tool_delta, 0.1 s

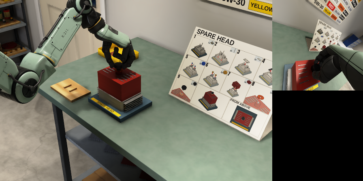R -69 599 1153, 0 100 1, 100 0 4, 26, tips 19 34 148, 31 78 150, 7 78 149, -14 52 67. Base. Camera 785, 0 53 85, 100 0 0

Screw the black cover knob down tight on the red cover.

R501499499499499534485t503513497i499492498m500493498r500500500 B500500500
